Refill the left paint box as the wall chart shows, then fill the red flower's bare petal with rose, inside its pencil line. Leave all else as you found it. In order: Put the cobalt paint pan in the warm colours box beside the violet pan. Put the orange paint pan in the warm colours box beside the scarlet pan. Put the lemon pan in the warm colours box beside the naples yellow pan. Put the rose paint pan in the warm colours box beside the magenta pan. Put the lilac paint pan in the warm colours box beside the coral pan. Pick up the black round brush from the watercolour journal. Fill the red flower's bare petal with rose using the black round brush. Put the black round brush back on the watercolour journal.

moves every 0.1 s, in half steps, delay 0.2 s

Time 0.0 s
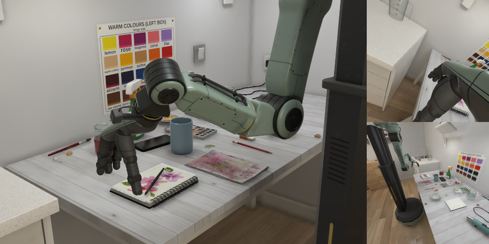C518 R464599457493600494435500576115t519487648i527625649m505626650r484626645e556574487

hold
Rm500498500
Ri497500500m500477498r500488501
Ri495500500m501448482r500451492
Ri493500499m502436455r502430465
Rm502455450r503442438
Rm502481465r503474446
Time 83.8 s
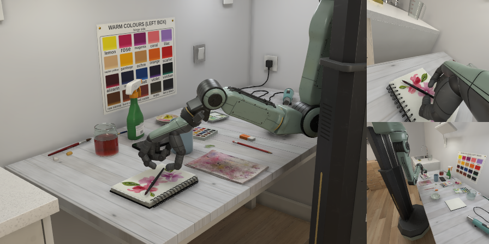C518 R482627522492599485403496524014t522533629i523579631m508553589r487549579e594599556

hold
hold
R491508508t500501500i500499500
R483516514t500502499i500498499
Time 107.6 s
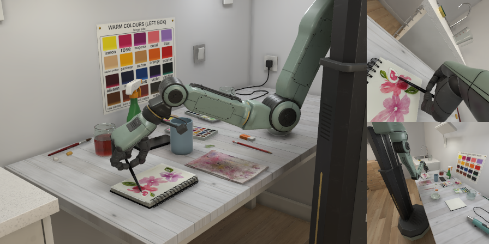C518 R458624527483594530412500452000t522543628i525564631m508553582r486549573e572592551

R506500478
R510500481
R512500484
R512500489
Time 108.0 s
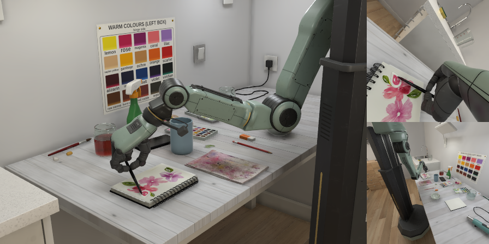C518 R459625522483594530412500452000t522543628i525564631m508553582r486549573e572592549

R513500502
R513500518
R510498522
R507500521
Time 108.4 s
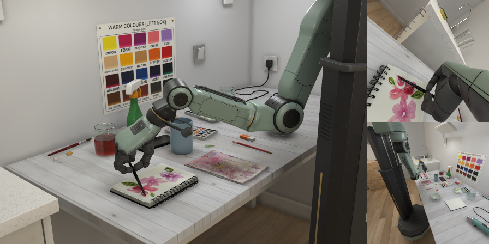C518 R462625523483594530412500452000t522543628i525564631m508553582r486549573e575593550

R502500520
R499500519
R494500517
R488500516
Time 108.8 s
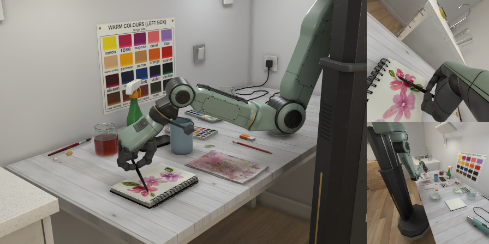C518 R463625528483594530412500452000t522543628i525564631m508553582r486549573e576594552

R487500510
R488500502
R485498494
R483498491
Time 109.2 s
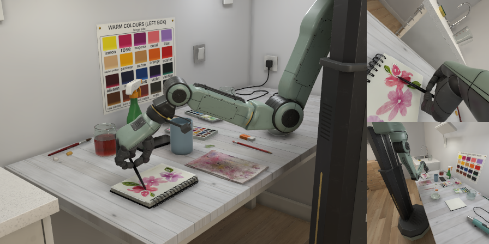C518 R460625529483594530412500452000t522543628i525564631m508553582r486549573e574593552

R487500489
R491500489
R497500483
R503500477
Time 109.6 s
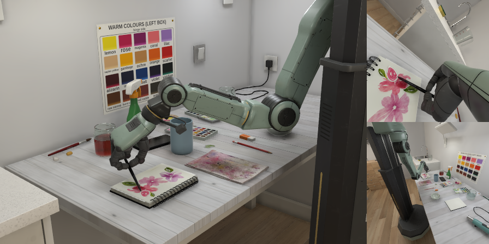C518 R457625527483594530412500452000t522543628i525564631m508553582r486549573e571592551

R508500477
R511500478
R513500481
R515500485
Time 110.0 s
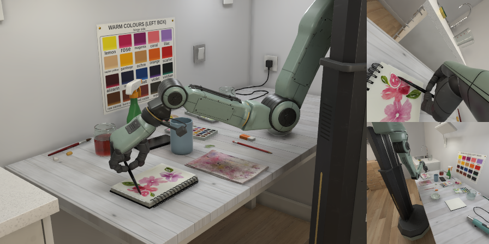C518 R459625522483594530412500452000t522543628i525564631m508553582r486549573e571592549

R513500490
R510500497
R508498509
R511498519
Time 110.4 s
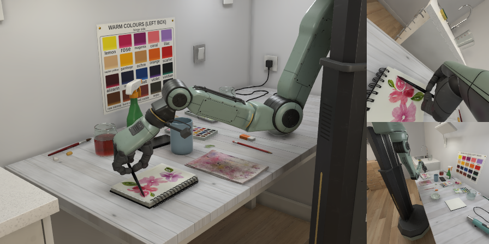C518 R461625520483594530412500452000t522543628i525564631m508553582r486549573e573593549

R511500524
R511502524
R507500524
R500500525
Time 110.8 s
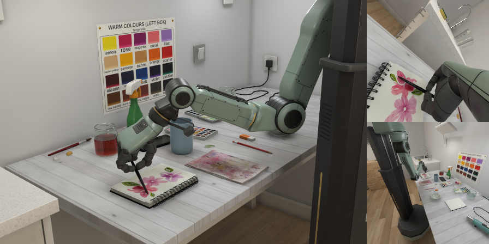C518 R464625525483594530412500452000t522543628i525564631m508553582r486549573e576594551

R492500523
R486500517
R484500512
R484500504
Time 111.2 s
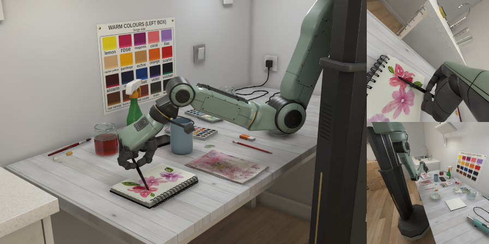C518 R462625530483594530412500452000t522543628i525564631m508553582r486549573e576594552

R485498497
R485498494
R489500492
R491500489
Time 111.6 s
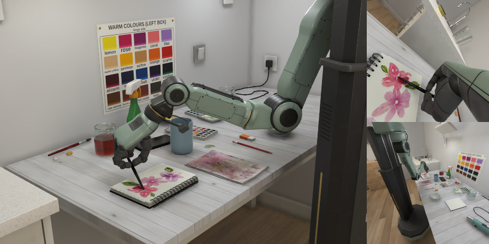C518 R459625530484594530412500452000t522543628i525564631m508553582r486549573e573593552

R495498487
R498498488
R501490493
R503480498
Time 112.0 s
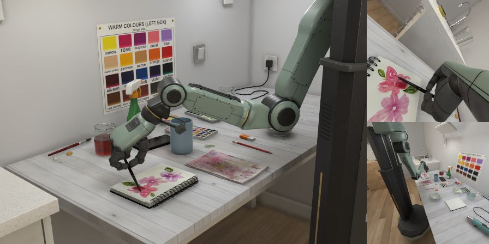C518 R457624527483594530412500452000t522543628i525564631m508553582r486549573e571592551

R515464494
R525456491
R519470494
hold
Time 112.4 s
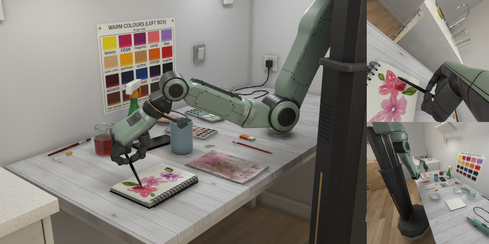C518 R460617526483594530412499452000t522543628i525564631m508553582r486549573e572592550

hold
hold
R501526513
R500550525
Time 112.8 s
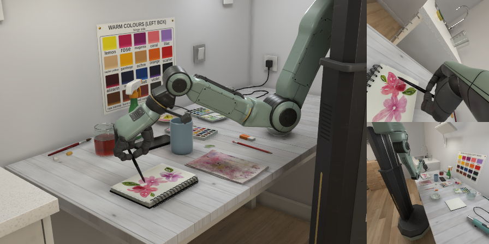C518 R461616525483594530412500452000t522543628i525564631m508553582r486549573e572592550

R499544519
R499522507
hold
hold
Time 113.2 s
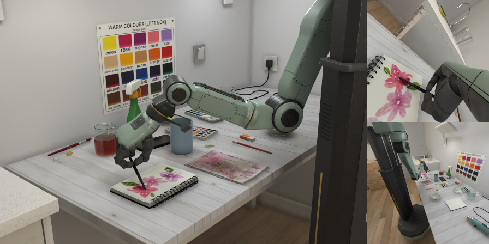C518 R461625529484594530412500452000t522543628i525564631m508553582r486549573e574593552

R500494500
R501490497
R500490488
R503496480
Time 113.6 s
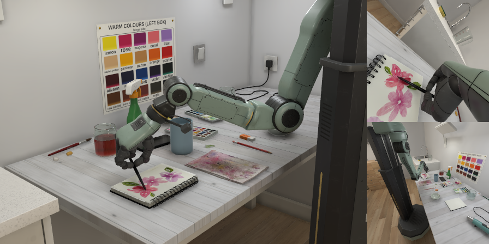C518 R461623528483594530412500452000t522543628i525564631m508553582r486549573e574593552

R501506486
R502510495
R500508496
R499504494
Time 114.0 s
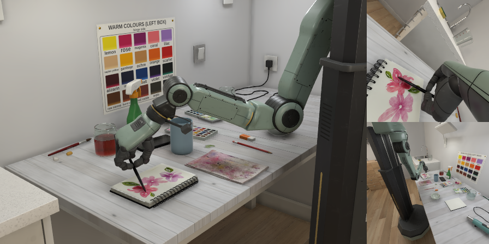C518 R461624526483594530412500452000t522543628i525564631m508553582r486549573e574593551

R499500494
R497500495
R491500500
R488498507
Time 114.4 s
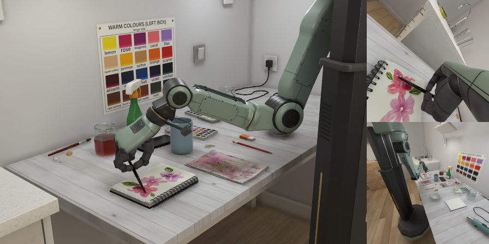C518 R461625524483594530412500452000t522543628i525564631m508553582r486549573e574593550

R491498508
R497500506
hold
hold
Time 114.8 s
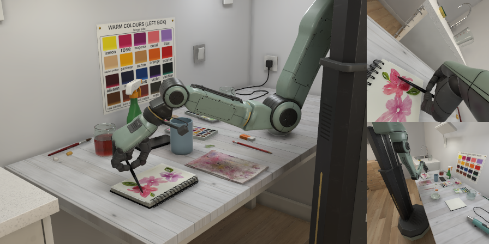C518 R459625526483594530412500452000t522543628i525564631m508553582r486549573e572592550

R500494500
R501488497
R507490484
R514498472
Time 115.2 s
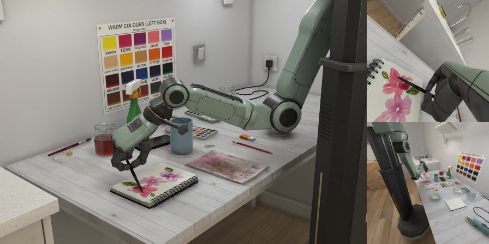C518 R459624526483594530412500452000t522543628i525564631m508553582r486549573e572592550

R512506480
R503510494
R500508500
hold
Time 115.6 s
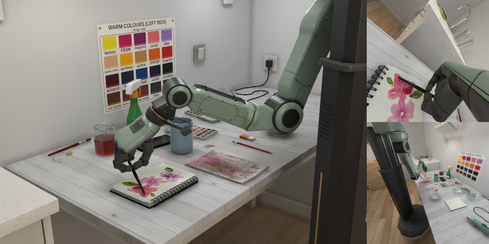C518 R461624522483594530412500452000t522543628i525564631m508553582r486549573e573593549

R500494500
R501484502
R501464513
R501450522
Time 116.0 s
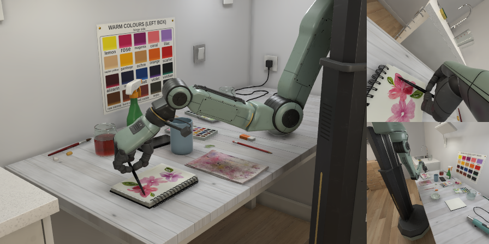C518 R461623522483594530412500452000t522543628i525564631m508553582r486549573e573593549

R502464515
R501488506
hold
hold
